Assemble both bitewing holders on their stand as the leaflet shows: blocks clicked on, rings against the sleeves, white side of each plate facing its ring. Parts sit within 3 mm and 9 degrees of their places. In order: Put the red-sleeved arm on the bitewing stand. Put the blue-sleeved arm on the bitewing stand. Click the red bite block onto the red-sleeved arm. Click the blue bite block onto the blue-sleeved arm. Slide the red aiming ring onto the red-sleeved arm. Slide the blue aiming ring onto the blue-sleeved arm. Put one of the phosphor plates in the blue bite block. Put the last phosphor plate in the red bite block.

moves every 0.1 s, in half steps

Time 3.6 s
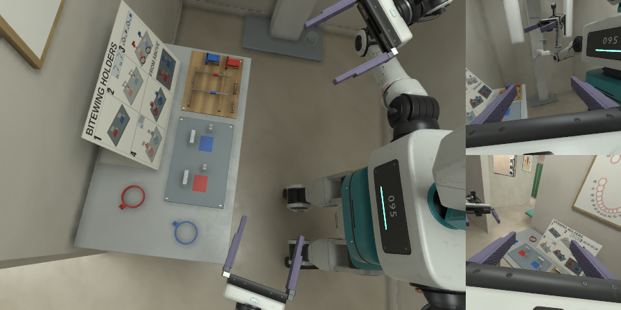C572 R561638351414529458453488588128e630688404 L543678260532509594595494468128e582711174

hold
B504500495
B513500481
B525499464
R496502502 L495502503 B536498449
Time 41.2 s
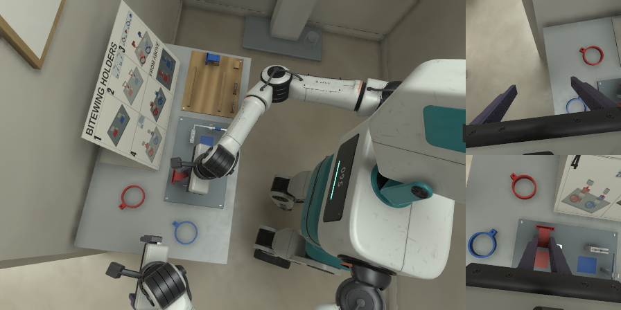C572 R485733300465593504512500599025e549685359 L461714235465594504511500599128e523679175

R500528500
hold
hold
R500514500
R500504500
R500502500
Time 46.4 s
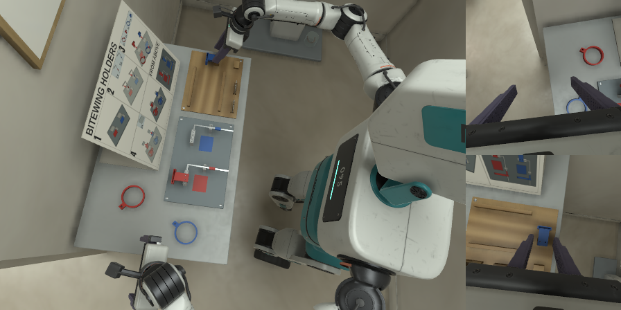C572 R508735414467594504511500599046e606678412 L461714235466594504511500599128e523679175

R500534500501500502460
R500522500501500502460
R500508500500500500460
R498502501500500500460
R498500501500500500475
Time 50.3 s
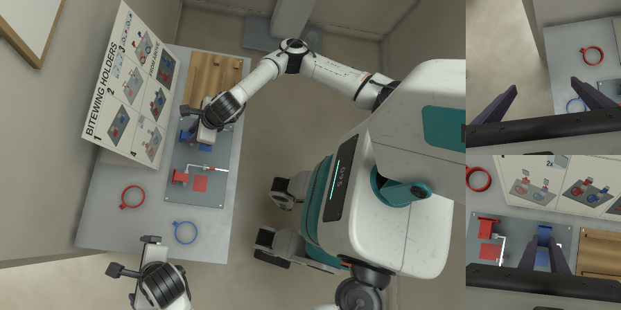C572 R489732334466594504512500599025e563686384 L461714235466594504511500599128e523679175

R500506500
R502506499
R502506499
R500504500
R500504500500502500500
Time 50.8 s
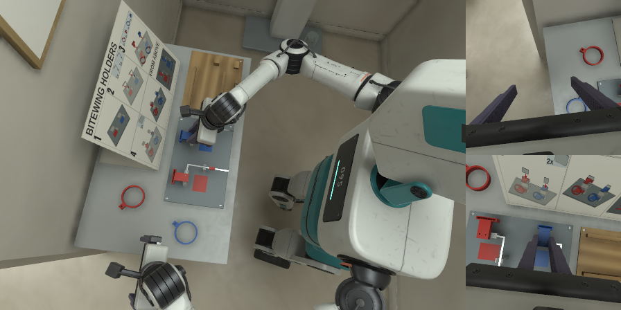C572 R489733334466594504512500599025e563687384 L461714235466594504511500599128e523679175

hold
hold
R500510500
R500516500
R500522500
R500526500
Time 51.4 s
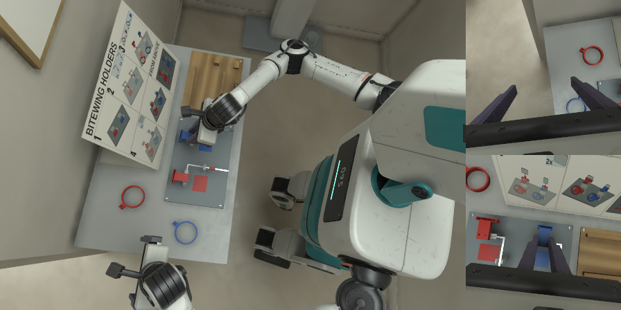C572 R489733334465594504513500599025e563687384 L461714235465594504511500599128e523679175

R500526500
R500524500
R500514500
R502504499
R502502499
hold
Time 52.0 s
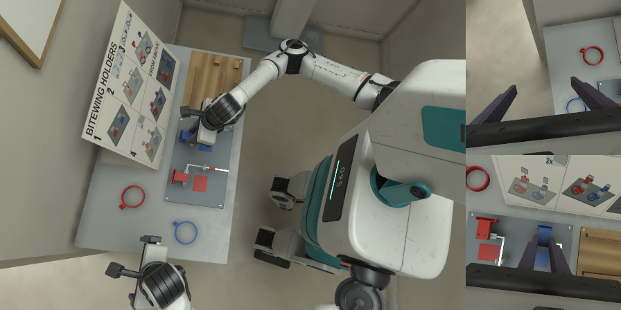C572 R489733334466594504513500599025e563687384 L461715235466594504511500599128e523679175

hold
R500502500500500500500
R500502500500500500513
hold
hold
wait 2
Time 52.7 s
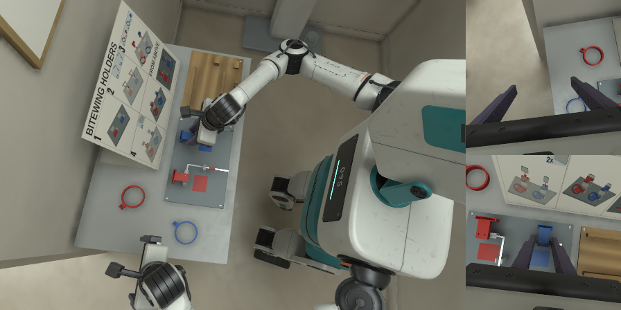C572 R490734334466594504512500599038e563687384 L461714235466594504511500599128e523679175

hold
R500496500
R500478500
R498460501
R499452498
R499454498
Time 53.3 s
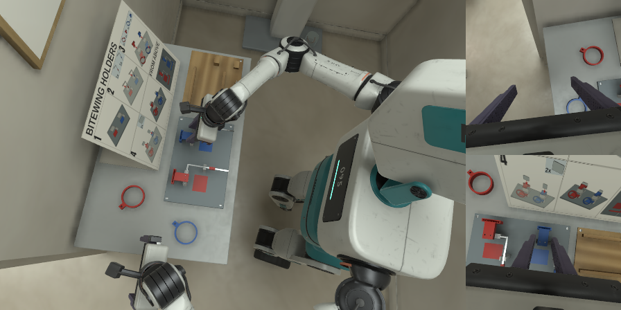C572 R489726334466594504512500599038e562684384 L461714235466594504511500599128e523679175

R500472500
hold
hold
hold
R509500511492508498500 L494508517504506507495
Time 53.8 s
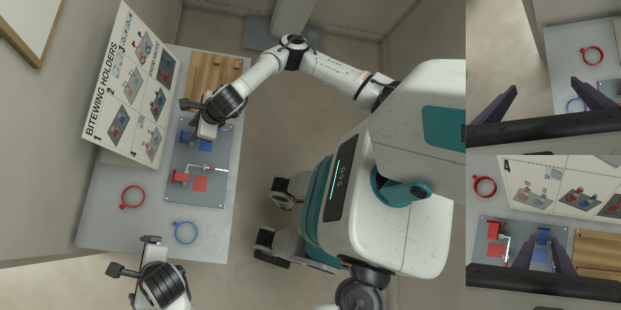C572 R490723334466594504513501599038e561682384 L461715236465594504511500599128e523679175

R518500524484516495500 L485518538508516514485
R528500542474528494500 L477526563513524520500
R537500555465538490500 L471534580518530529488
R547502568456546486500 L469538593521536534500
R554500578449554482500 L466540596520538537496
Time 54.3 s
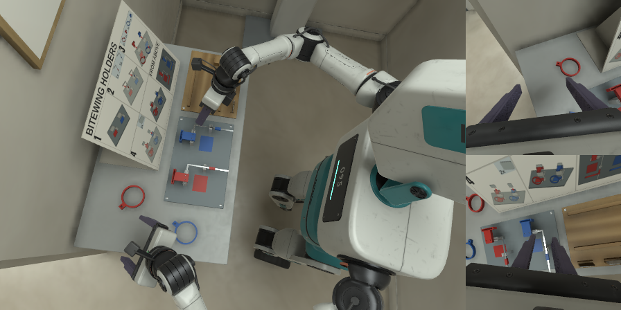C572 R500723349473595483547529583038e575687395 L453724256448580530539492592102e526686174

R558500585448558476500 L464540600520536541500
R559500586449558469500 L464542597519532542500
R559500586450556463500 L467540594518530540500
R558500585451554461500 L471534584517528539500
R558500585455550456500 L478528564513520532500
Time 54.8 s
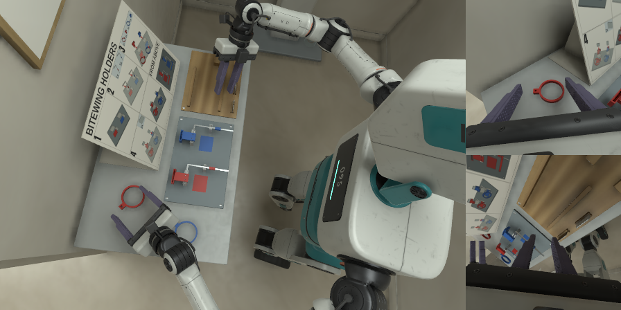C572 R516723373484585450590533527038e598688407 L445734281436552557566498575102e530700179

R556498581461546453500 L487518543510514522500
R548498570464540456500 L494510522
R539500558471532464500
R528500542480522472500
R517500527488514482500
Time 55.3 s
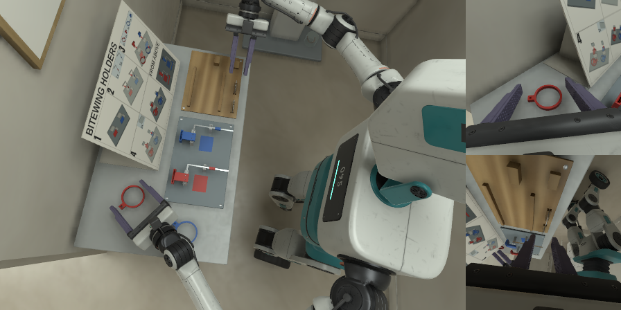C572 R527722389492571431600503491038e602686409 L443736285436545562569500572102e530704182

R509502513495508491500
hold
R500500500
hold
L498502501
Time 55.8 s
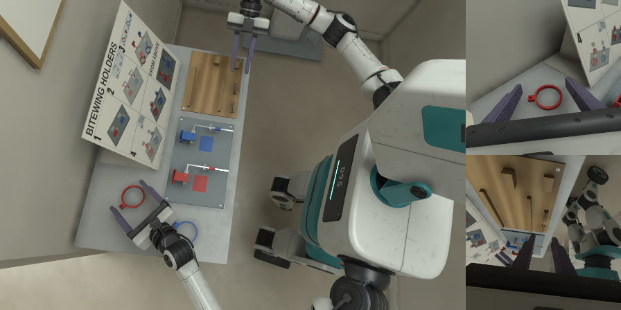C572 R528722390492571430599500488038e602686409 L443736285436546562569500572102e530704182

L498514501
L500526500
L502534499
L499530498499500503460
L499518498499498503460
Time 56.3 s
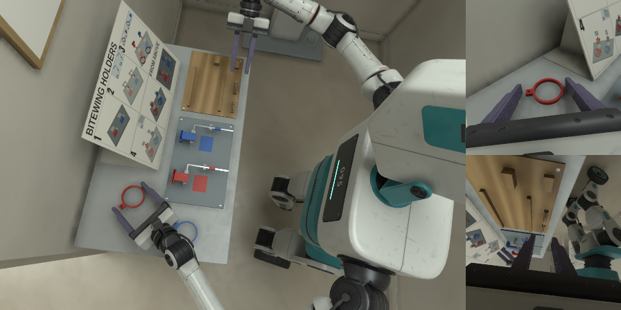C572 R528722390492571430599500488038e602686409 L443743285435545561569501572102e532707183

L500508500500500500460
L500502500500500500460
L500500500500500500490
L500500500500500500490e496494497
L500500500500500500490
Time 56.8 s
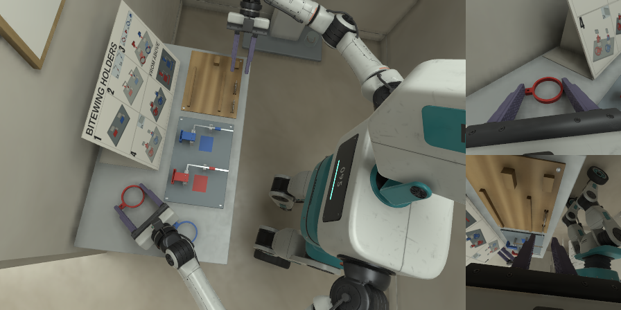C572 R528722390492571430599500488038e602686409 L443743285435545561569501573087e532707184

hold
L500500500
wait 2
L500476500
L500448500
L502420499
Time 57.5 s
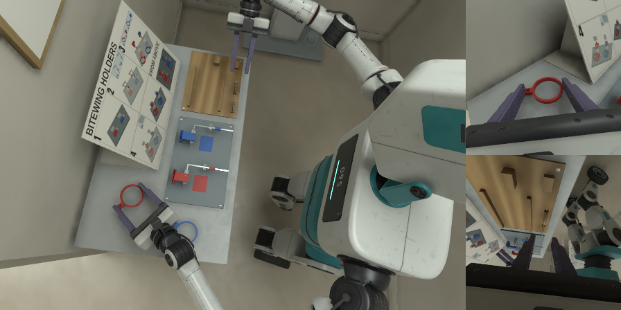C572 R528722390492571430599500488038e602686409 L443738285435545561569501573087e531705182

L505404502496502502500
L525420504480510509500e477452487
L548448508460520518500e478452489
L568476511446528525500e480460497
L580494513436532529500
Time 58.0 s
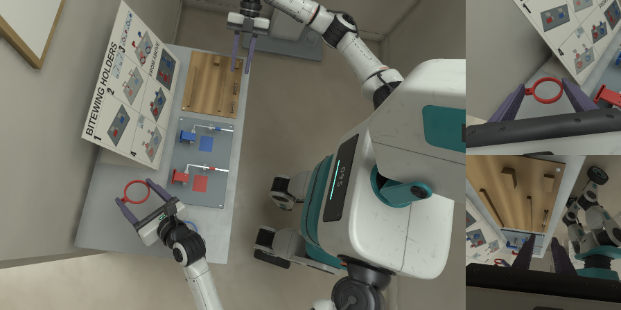C572 R528722390492571430599500488038e602686409 L453720286437553556576528559087e525693180

L585500513431536529500
L586500512430540527500
L586502512431544524500
L587502514432546522500
L586502514433548519500
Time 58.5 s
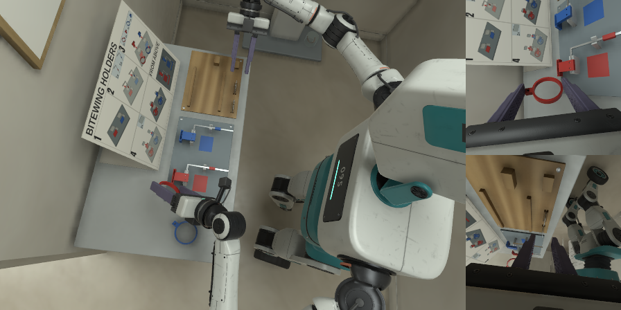C572 R528722390492571430599500488038e602686409 L477720289439568541573568494087e517686188

L586502514434548516500
L587502514433552512500e458456580
L588500515434554509500
L588500515435556506500
L588500515437558505500e474430599
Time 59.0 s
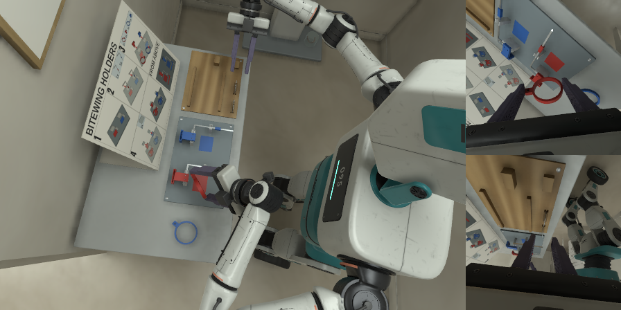C572 R528722390492571430599500488038e602686409 L501720293446581522542549424087e507675210

Re501496502 L588500515439560502500e484390600
L586502514443558495500e498384597
L577506510449552494500e511410590
L567514509456546495500e515448581
L545544507470530496500e511494562
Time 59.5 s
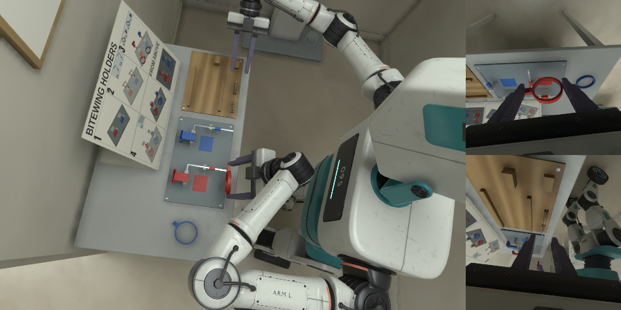C572 R528722390492571430599500488038e602685409 L523722296453588504494501400087e507650236

L523570504486514496500
L508568502496506497500
L503554501
L501530502
hold
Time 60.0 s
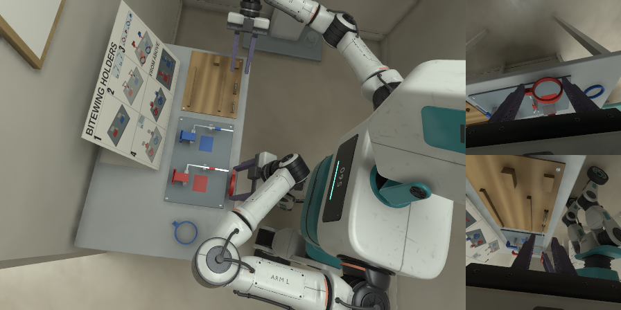C572 R528722390492571430599500488038e602686409 L526737296454589501487495401087e507658242

hold
hold
L493498499
L485498502498500501500
L483500502
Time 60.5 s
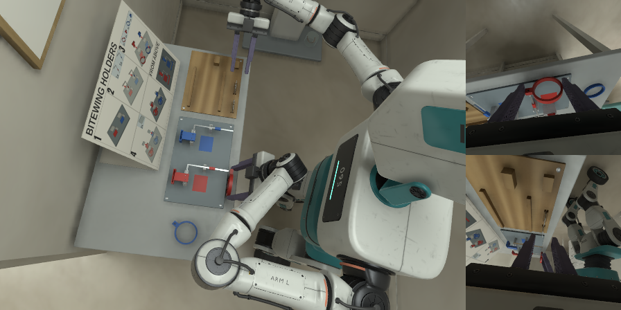C572 R528722390492571430599500488038e602686409 L524737296454589501487494401087e507657241

L489500501
L494500501
hold
hold
hold
L487498501
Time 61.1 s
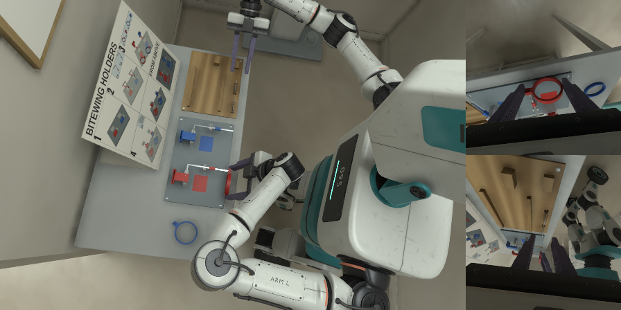C572 R528722390492571430599500488038e602686409 L522737297454589501487494401087e507657240

L474498503
L468500504
L468500504
L472500504503500501500
L479502503504502500500
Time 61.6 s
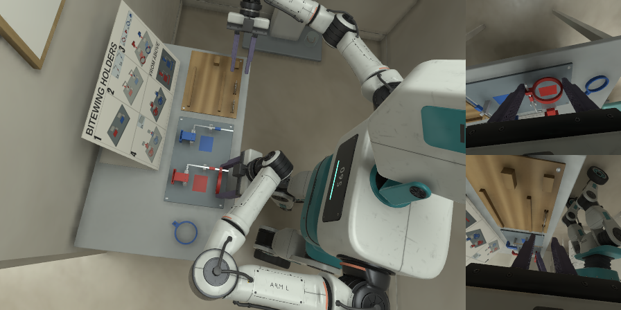C572 R528722390492571430599500488038e602686409 L515736297454589501487494401087e506657236

L483502502504502500500
L486502503504500500500
hold
hold
hold
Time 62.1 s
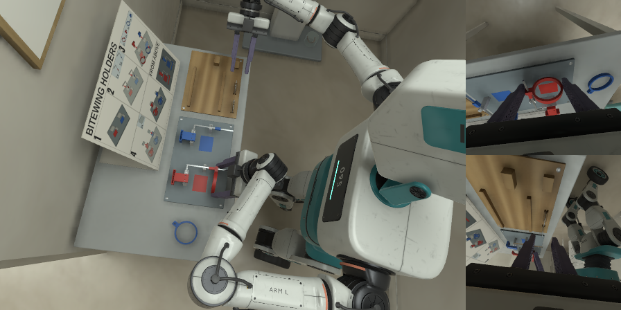C572 R528722390492571430599500488038e602686409 L512737298454589504486497401087e506657233

L499500498500500500511
hold
hold
hold
hold
hold
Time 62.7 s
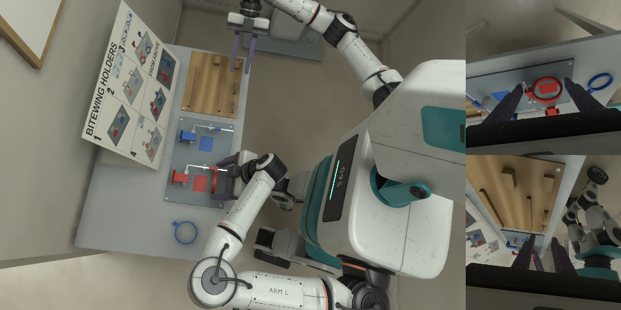C572 R528722390492571430599500488038e602686409 L511737298454589504486497401098e506657232

L504492500
L512478500
L516462500
L518448499
L515444498
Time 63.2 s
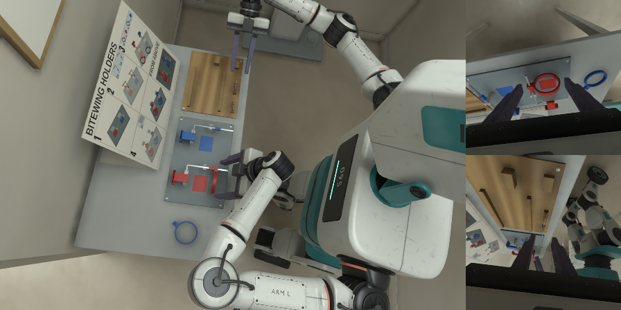C572 R528722390492571430599500488038e602686409 L515729298454589504486498401098e506652233

L511452499
L506470499
L502488499
hold
L498500501
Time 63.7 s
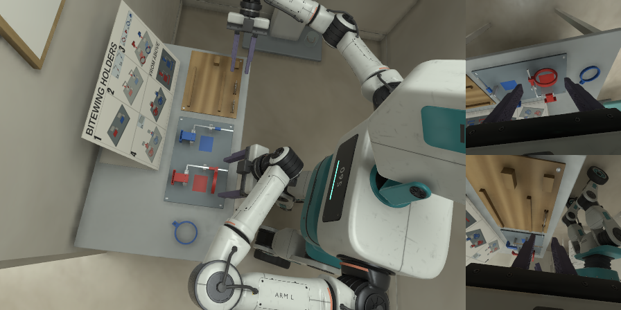C572 R528722390492571430599500488038e602686409 L516722297454589504486497401098e507648233

hold
hold
L495504491508496493500
L489508483516490484500
L481512474525484475500
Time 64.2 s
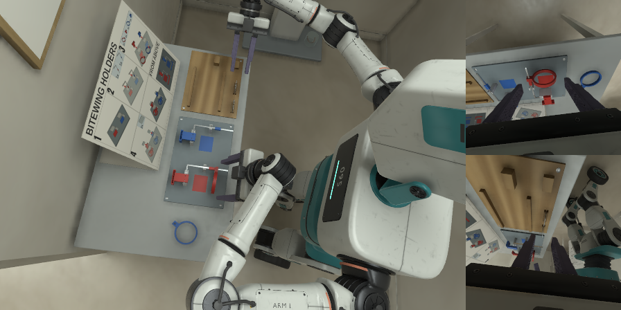C572 R528722390492571430599500488038e602686409 L514723295462592510491507401098e506650225

L474514466533480468503
L471516459539476463500
L469518456540474457504
L468518454537474452500
L465518453533474448500
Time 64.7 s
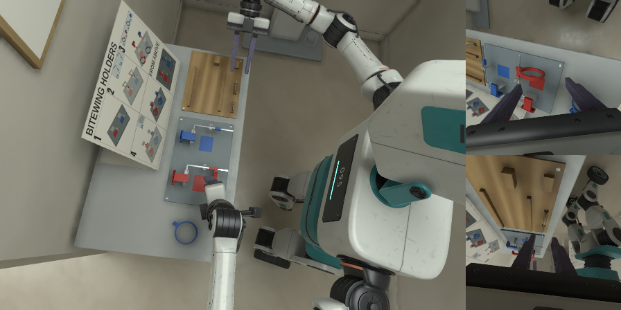C572 R528722390492571430599500488038e602686409 L506728283495592538525538411102e514663186

L465518453529474445500
L466518455526476444500
L466518455524476444500
L466516455521478443500
L468518454516482438500
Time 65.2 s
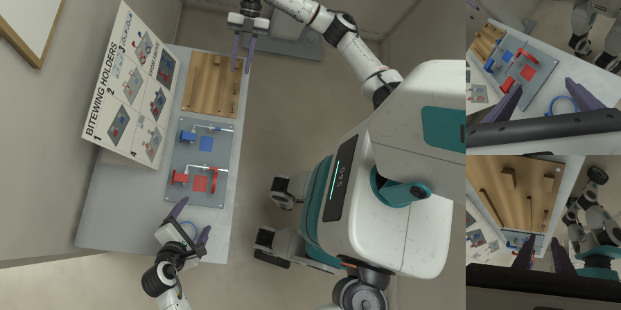C572 R528722390492571430599500488038e602686409 L496732270530574560564531430102e524672172

L470518457513486436500
L470516462511488441500
L474512464509490450500e477528545
L481508474505492463500
L486506483503494476500
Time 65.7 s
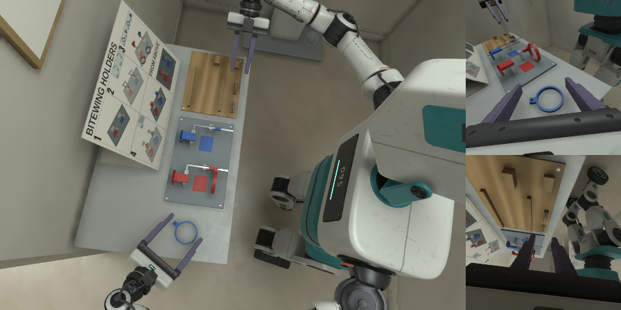C572 R528722390492571430599500488038e602685409 L489736261553547570579503438102e519681182

L493506492502496487500
L497502499
L500500500498500501500
hold
L499504498
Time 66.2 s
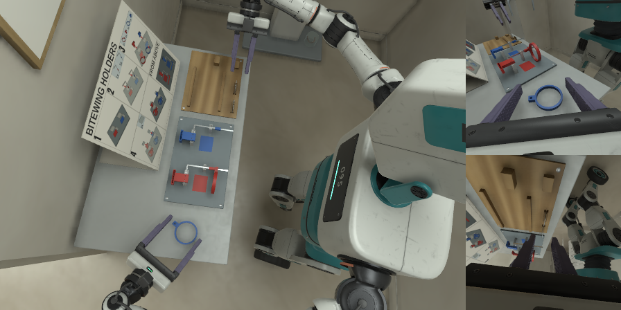C572 R528722390492571430599500488038e602685409 L489736260554545571579500439102e518682184

L499516498
L500528500
L500532500
L498528501500500500460
L500518500500500500460
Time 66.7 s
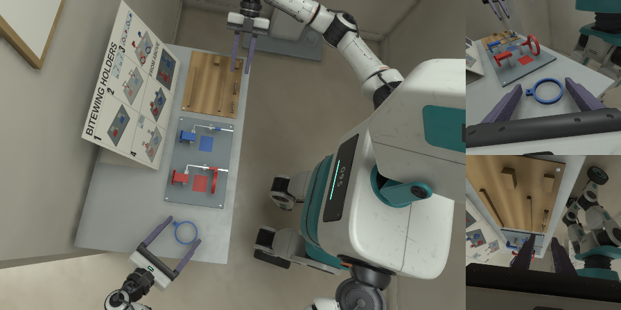C572 R528722390492571430599500488038e602685409 L488743260554545571579500439102e517686187

L500508500500500500460
hold
L500500500498500501460
L500500500498500501490
L500500500500500500490
L500500500500500500490
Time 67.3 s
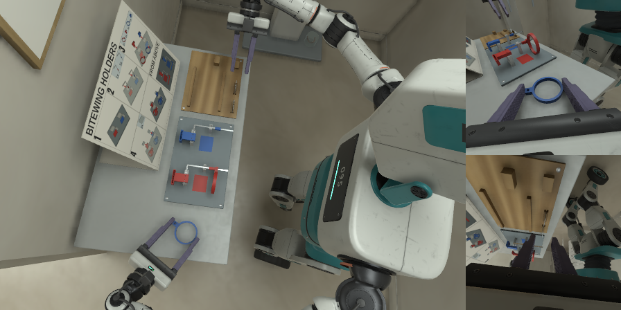C572 R528722390492571430599500488038e602685409 L489743260554546570579500439087e517686187

hold
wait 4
L500476500
L500446500
L500416500
L502398504501502502500
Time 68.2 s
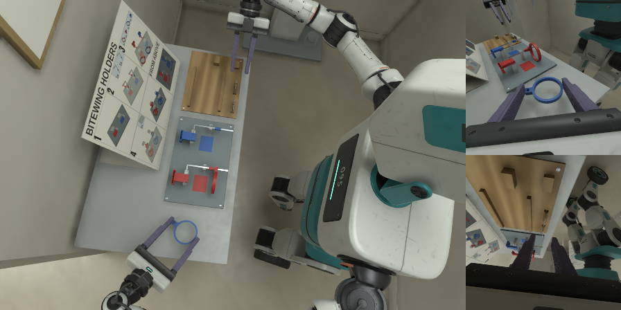C572 R528722390492571430599500488038e602685409 L488732260554546570579500439087e518681183

L512402518498504513500e508450468
L524420539495506528500e513448465
L537454564493510545500e512456473
L547486581490514560500
L551500588486516565500
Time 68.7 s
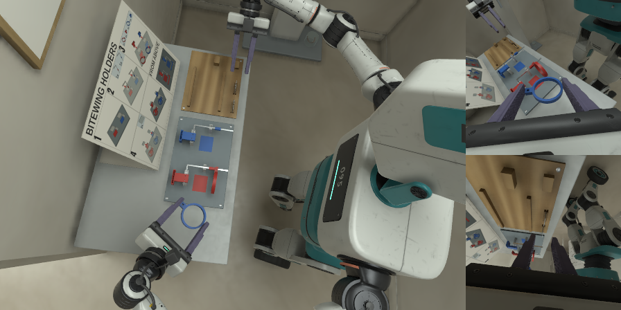C572 R528722390492571430599500488038e602685409 L496716274540567563570522432087e521669176

L552498590486518565500
L553498592482522562500
L554500589476524559500
L552500590472524557500
L549500589472526557500e455432650
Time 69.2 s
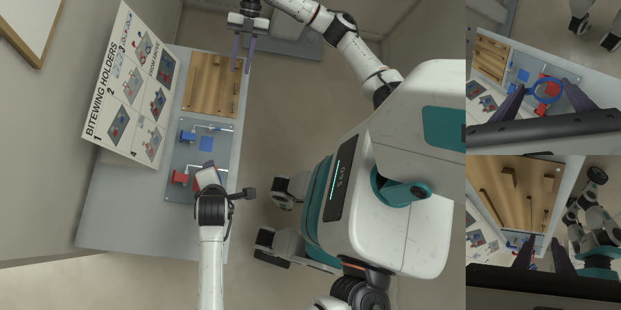C572 R528722390492571430599500488038e602685409 L511716299503591541534538414087e510657196

L548500588469526551500
L549498585464526547500
L548498583460526543500
L550502582459526541500
L545518573465524535500
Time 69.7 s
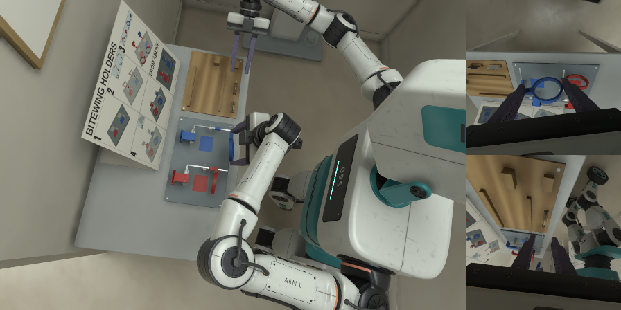C572 R528722390492571430599500488038e602686409 L524716322467594510498510401087e513640249

L538538561471520530500
L523560538482514517500
L509578513494506506500
L501576502
L502560499
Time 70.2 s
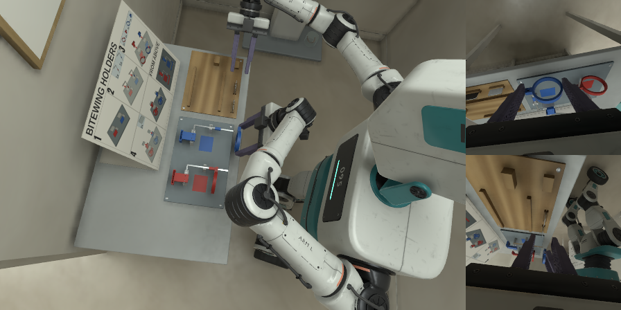C572 R528722390492571430599500488038e602686409 L530730331454589500488494401087e524646271

L503536501e494530501
hold
hold
hold
L493500499
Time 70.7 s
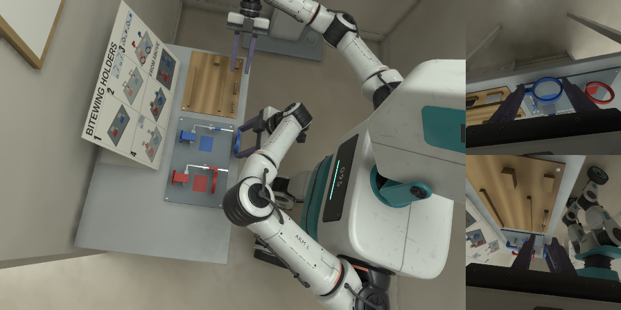C572 R528722390492571430599500488038e602686409 L530737331454589501488495401087e523650271

L486500499498500501500
L485500502
L488498502
hold
hold
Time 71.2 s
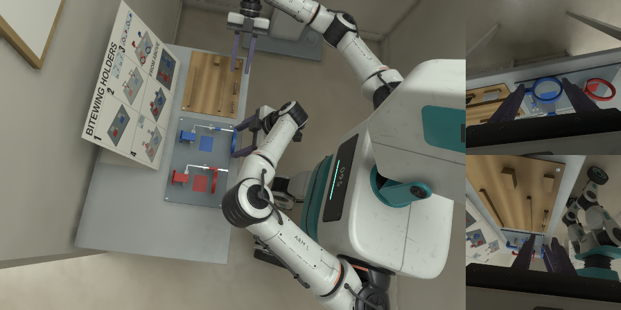C572 R528722390492571430599500488038e602686409 L527736331454589500488494401087e523650270

hold
L487500501
L474500503
L468500504
L468502504
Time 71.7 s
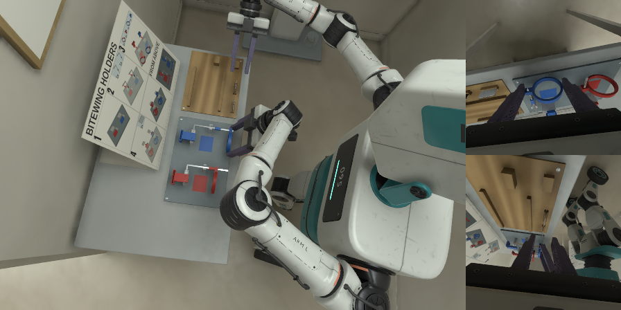C572 R528722390492571430599500488038e602686409 L522736332454589500488494401087e522650269

L472502504503500501500
L479500503504500500500
L482500501504500500500
L485502502504500500500
hold
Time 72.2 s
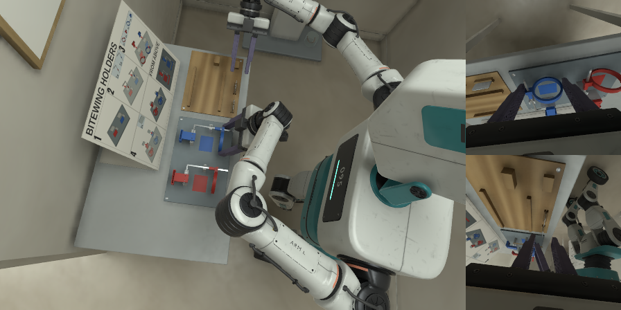C572 R528722390492571430599500488038e602686409 L516737333454589503488497401087e519651266

L498500501
L500500500500500500500
hold
L500500500500500500511
hold
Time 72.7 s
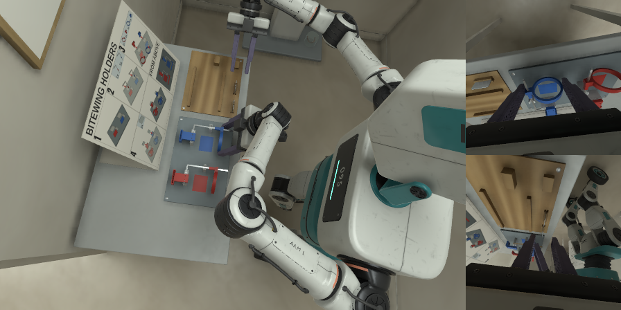C572 R528722390492571430599500488038e602686409 L516737333454589503488498401087e519651265

hold
hold
L502498499
L507486501
L513470499
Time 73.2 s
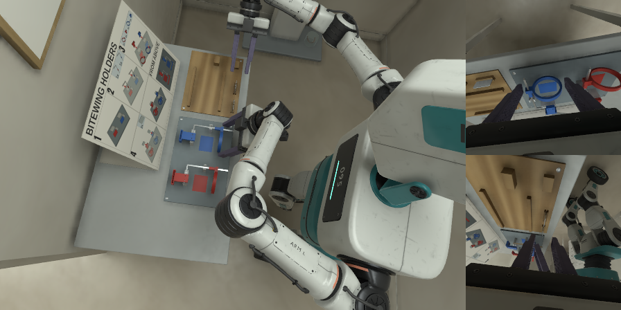C572 R528722390492571430599500488038e602686409 L517735333454589503488498401098e519650265

L518454499
L515444498
L512448498
L508460498
L504478500
